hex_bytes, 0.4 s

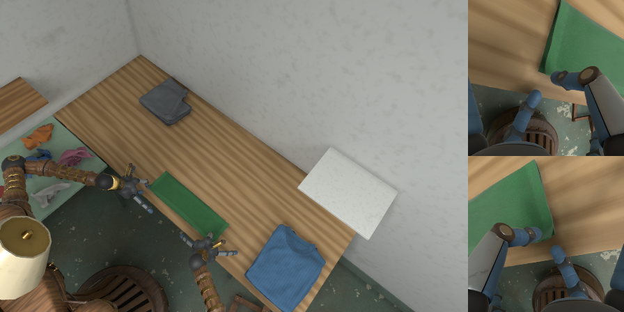R -34 1680 422, 15 85 51, -23 53 -81, 27, tips 0 -23 179, 145 0 158, 0 24 179, -146 0 158. L -410 1680 719, 48 84 24, 75 -54 38, 28, tips 0 24 179, 146 0 157, 0 -24 179, -146 0 158. Base. Camera 2520, 5 87 49, 100 -6 0

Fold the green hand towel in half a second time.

80F8646FE800800800DB08008008008008008008008008008008008008027977038168007FFDAB800800800800800800800800800800800800800800800
